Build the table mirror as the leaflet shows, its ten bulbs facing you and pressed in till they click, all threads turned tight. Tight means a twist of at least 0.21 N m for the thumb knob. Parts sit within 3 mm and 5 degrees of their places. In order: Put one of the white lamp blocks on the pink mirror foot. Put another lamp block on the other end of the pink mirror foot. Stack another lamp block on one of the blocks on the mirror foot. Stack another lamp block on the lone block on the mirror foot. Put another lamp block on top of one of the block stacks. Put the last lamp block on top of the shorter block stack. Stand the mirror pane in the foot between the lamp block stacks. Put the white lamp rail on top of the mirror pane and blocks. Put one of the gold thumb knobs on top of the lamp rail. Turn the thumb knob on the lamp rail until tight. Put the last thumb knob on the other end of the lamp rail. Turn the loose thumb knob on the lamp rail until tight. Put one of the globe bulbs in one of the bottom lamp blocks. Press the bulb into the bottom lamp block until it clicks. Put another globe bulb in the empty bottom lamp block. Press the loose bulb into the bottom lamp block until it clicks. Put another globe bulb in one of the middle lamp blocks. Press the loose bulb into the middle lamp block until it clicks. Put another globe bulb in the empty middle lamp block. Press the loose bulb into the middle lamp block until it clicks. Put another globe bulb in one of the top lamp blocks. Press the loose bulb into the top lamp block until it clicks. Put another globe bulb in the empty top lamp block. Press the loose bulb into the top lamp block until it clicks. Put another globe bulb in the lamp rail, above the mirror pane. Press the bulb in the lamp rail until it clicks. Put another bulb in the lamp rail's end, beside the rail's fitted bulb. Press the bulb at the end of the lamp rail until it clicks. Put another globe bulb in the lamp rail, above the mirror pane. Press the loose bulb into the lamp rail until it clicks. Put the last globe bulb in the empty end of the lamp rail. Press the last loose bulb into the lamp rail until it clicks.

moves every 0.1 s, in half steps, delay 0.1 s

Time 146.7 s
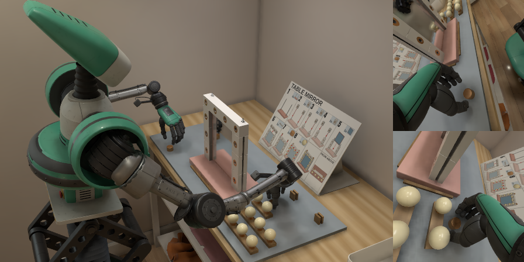C528 R561741569499600501491499600042t515518624i521575625m504575625r488576622l473578609e501691494 L466734663500600500430500571040t515480624i521426625m504424625r487424622l473422609e377686649

Li500498500
hold
Li500498500
Rt500505500i500496500m500496500r500495500l500496500
hold
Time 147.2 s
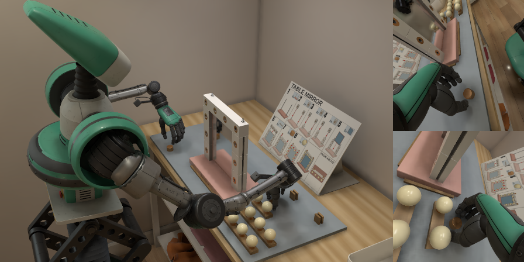C528 R561741569499600501491499600042t515519624i521575625m504575625r488576622l473578609e501691494 L466734663500600500430500571042t515481625i521425625m504424625r487424622l473422609e377686649

Ri500496500m500495500r500495500l500496500
Rt500504500i500496500m500496500r500495500l500496500
Ri500496500m500496500r500495500l500496500
Rt500504500i500496500m500496500r500495500l500496500
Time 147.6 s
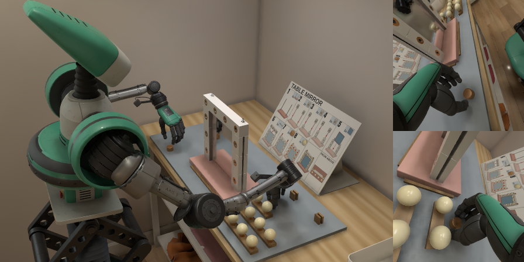C528 R561741569499600501491499600030t515524624i521570625m504569625r488569622l472572609e501691494 L466734663500600500430500571042t515482625i521425625m504424625r487424622l473422609e377686649

Rt500504500i500496500m500496500r500495500l500495500
Rt500504500i500496500m500496500r500495500l500495500
Rt500499500i500496500m500495500r500495500l500494500
Rt500503499i500499500m500500499r500498500
